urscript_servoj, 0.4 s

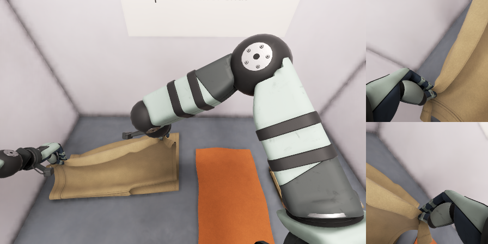R joints 123 4 54 104 66 9 24, 518 -61 1014, -1 0 -100, 95 -31 -1, 0, tips 12 32 104, 18 42 105, 4 43 105, -10 39 103. L joints 123 44 18 97 6 3 -58, 568 302 941, 5 -1 -100, -95 32 -5, 0, tips 14 -32 104, 18 -43 106, 4 -41 104, -11 -38 102. Torso joints 793. Base. Head -17 49. Camera 131 -21 1524, 63 -20 -75, -29 -96 0
servoj([2.1451, 0.0646, 0.9450, 1.8148, 1.1587, 0.1554, 0.4248]) # right
rq_move(255) # right
set_thumb([0.012, 0.032, 0.104]) # right
set_index([0.018, 0.042, 0.105]) # right
set_middle([0.004, 0.043, 0.105]) # right
set_ring([-0.010, 0.039, 0.103]) # right
servoj([2.1506, 0.7653, 0.3159, 1.6936, 0.1088, 0.0481, -1.0114]) # left
rq_move(255) # left
set_thumb([0.014, -0.032, 0.104]) # left
set_index([0.018, -0.043, 0.106]) # left
set_middle([0.004, -0.041, 0.104]) # left
set_ring([-0.011, -0.038, 0.102]) # left
set_torso([0.793])
set_base([0.000, 0.000, 0.0000])
set_head([-0.2994, 0.8505])

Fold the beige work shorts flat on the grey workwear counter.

servoj([2.2051, 0.0594, 1.0099, 1.9374, 1.2119, 0.0998, 0.5359]) # right
set_thumb([0.019, 0.072, 0.078]) # right
set_index([0.015, 0.016, 0.090]) # right
set_middle([0.005, 0.030, 0.098]) # right
servoj([2.2057, 0.7541, 0.2929, 1.7250, 0.1737, 0.0074, -0.9861]) # left
set_thumb([0.019, -0.071, 0.078]) # left
set_index([0.015, -0.017, 0.091]) # left
set_middle([0.004, -0.030, 0.098]) # left
set_ring([-0.010, -0.039, 0.102]) # left
set_base([0.000, 0.000, -0.0001])
set_head([-0.3006, 0.8513])
